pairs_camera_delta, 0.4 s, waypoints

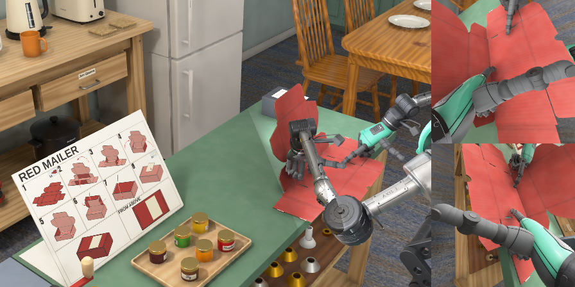R 504 59 1887, 1 80 60, -98 14 -17, 75, tips 122 1 32, 32 146 93, 4 35 87, -9 30 78, -19 32 73. L 260 128 1706, -7 97 22, -20 20 -96, 72, tips 122 -1 32, 29 -143 97, 6 -33 83, -8 -30 78, -19 -32 72. Base. Camera 1805, 1 -86 -50

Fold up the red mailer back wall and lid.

R: position x=+34 y=-25 z=+8 rotation rx=-4.5 ry=-7.6 rz=-8.4 grip=-5 thumb thumb_x=+0 thumb_y=+0 thumb_z=+0 index index_x=-13 index_y=-9 index_z=+10 middle middle_x=+2 middle_y=-1 middle_z=-4 ring ring_x=+0 ring_y=+0 ring_z=+0 little little_x=+1 little_y=+0 little_z=+0 | L: position x=-4 y=-4 z=+5 rotation rx=+0.0 ry=-3.4 rz=-1.6 grip=+1 thumb thumb_x=+0 thumb_y=+1 thumb_z=+0 index index_x=-6 index_y=-2 index_z=-1 middle middle_x=+0 middle_y=+0 middle_z=+0 ring ring_x=+0 ring_y=+0 ring_z=+0 little little_x=+1 little_y=+0 little_z=+0 | base forward=+0 left=+0 turn_left=+0.0
